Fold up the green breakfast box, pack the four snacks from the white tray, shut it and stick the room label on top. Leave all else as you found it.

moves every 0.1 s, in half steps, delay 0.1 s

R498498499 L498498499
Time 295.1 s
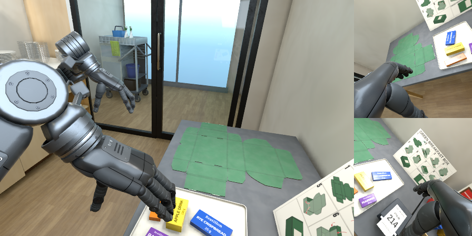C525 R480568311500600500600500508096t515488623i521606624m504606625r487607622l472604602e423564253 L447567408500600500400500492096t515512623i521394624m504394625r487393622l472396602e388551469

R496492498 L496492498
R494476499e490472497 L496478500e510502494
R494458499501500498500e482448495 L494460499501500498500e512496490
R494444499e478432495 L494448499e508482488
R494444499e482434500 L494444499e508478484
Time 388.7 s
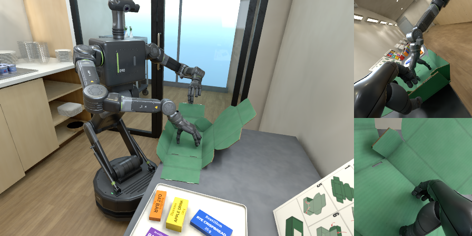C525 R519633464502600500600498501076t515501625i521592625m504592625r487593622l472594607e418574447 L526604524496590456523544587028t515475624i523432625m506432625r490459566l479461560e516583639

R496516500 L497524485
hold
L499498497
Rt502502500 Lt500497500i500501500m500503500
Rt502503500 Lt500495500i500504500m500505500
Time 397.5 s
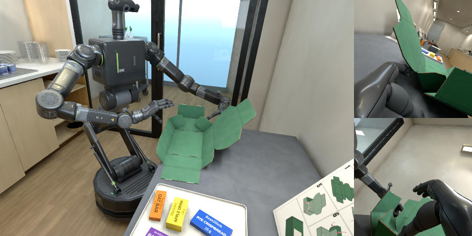C525 R490608492578546542543411518096t515490623i521604625m504604625r487605622l472603603e375584444 L556626505423544454458519589096t515511623i524396625m506396626r490460566l478461560e522593588

R536522521 L492498460
R513508509 L497498485
hold
L497496501
hold
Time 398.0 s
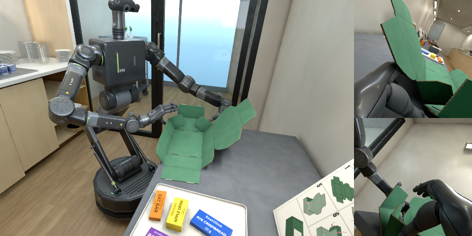C525 R496612496578546542543412518096t515490623i521604625m504604625r487605622l472603603e380588446 L555626498423544454458519589096t515511623i524396625m506396626r490460566l478461560e522592583

hold
hold
L498496504
hold
hold
hold
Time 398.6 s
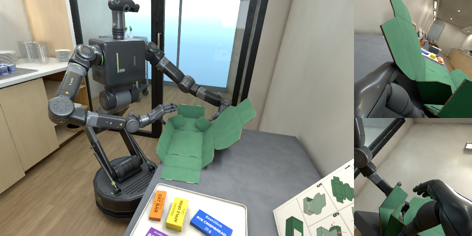C525 R496612496578546542543412518096t515490623i521604625m504604625r487605622l472603603e380588446 L555626499423544454458519589096t515511623i524396625m506396626r490460566l478461560e522592584

L493496501498500495500e502502517
R500498500i500501500l500501499 L487492502497500489500e497512532
R508492502500502500500 L479492505491496491500e485526542
R519488503499504502500t500499500i500501500m500501500r500501500 L474494507488494496500t500498501i500501501m500501500
R524488506499506502500 L474494507i500502501
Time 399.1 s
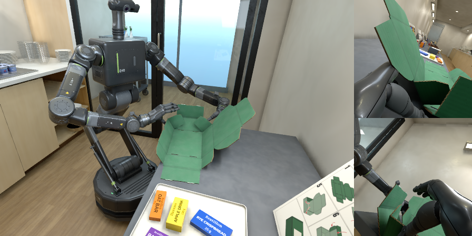C525 R498612496578547541544412517096t516489623i521604625m504605625r487605622l473600604e381588446 L552625499427546450457526587096t515511624i524395624m506396626r490460566l478461560e519596591

R529488506500506500500t499499500r500501500l499504498 L478494504498500504500t500497501i500504501m500502500
R529490506501504498500i500501500m500501500 L486494502501504503500t500496501i500501500
R531490505503500495500 L491496500502506501500t500487503i500505502m500507500r500500499l501500498
R529492504502498492500t499502501 L496494498505508496500t501474503i500512503m500513500r500500497
R525492504503494490500t499503501i500499500r500498500l500499501 L495496497505508494500t501466501i499518504m500517500l501500497
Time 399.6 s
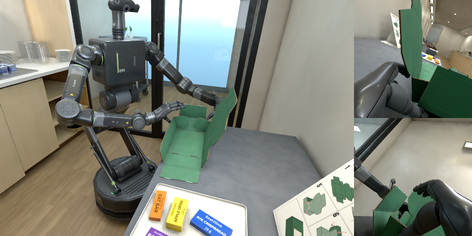C525 R505609497580545540542411516096t516486622i521604625m504606625r487606622l472604602e387591448 L549624500425546453460525588078t515496627i523401626m506405626r490460564l479461558e519597593

R520494501503492490500i500501500m500499500r500499500l500499500 L495494497506508492500t501474499r500500497
R515496501503490490500i500501500m499500500r500499500l500499501 L494494499508508493500t501486497i500513500m500508499r500500497l501500497
R511498501503490490500t499503501i500503499m500499500l500501500 L495492497508510493500t501483492i500526495m500521496r500500497
R509498500503488490500t499502501i500501500m499500500 L495494497508510493500t501492496i500516498m500513498l500500499
R507498499502488492500t498503501m500499500 L493494496508510493500t500500501i500499501m500498501r500500501l500500501
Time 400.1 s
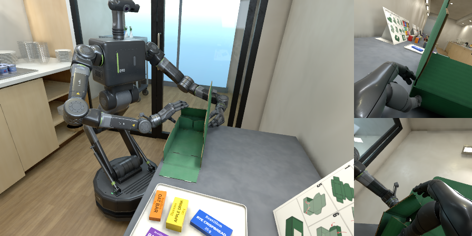C525 R509609497580537548533407516096t518486622i521604625m504605625r487605622l472603603e395589448 L548624499425554461468521592026t515468623i523423626m506430623r490460560l479461555e522594591

R506498501502488492500m500499500 L493496496509510496500t500501504i500494502
R509500500502488492500t496507502i500498500l500501500 L491496495510510498500t500502504i501494501m500492502
R509498500502490492500t496512503i500496501m500498500 L491496495508508502500t500503501i501497500m500493500
R506498501501494494500t496516504i500496501m500497500 L488496496506500514500t500504500i501498500m500494500
L487498495505490525500t500500499i501505501m500501500
